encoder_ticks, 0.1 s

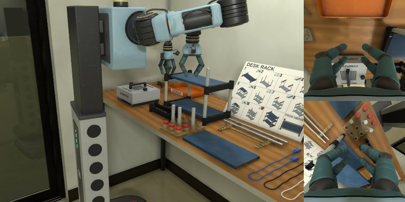R joints 106 38 -102 127 99 -81 -66, 346 -84 1033, 1 0 -100, -88 47 -1, 27, tips 19 -22 131, 19 22 131, -19 21 131, -19 -21 131. L joints 93 70 -107 100 -92 76 -50, 460 359 937, 0 -1 -100, 17 -99 1, 33, tips 19 25 131, 19 -25 131, -19 -25 131, -19 25 131. Torso joints 748. Base. Camera -323 -1116 1297, 40 86 -31, 91 -42 1
3259,2480,888,3488,3174,1124,1300,27,19,-22,131,19,22,131,-19,21,131,-19,-21,131,3103,2844,833,3190,1006,2907,1483,33,19,25,131,19,-25,131,-19,-25,131,-19,25,131,748,0,0,2048

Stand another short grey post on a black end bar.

3190,2434,814,3562,3046,1193,1329,27,19,-22,131,19,22,131,-19,21,131,-19,-22,131,3104,2846,834,3192,1006,2909,1483,33,19,25,131,19,-25,131,-19,-25,131,-19,26,131,747,0,0,2048
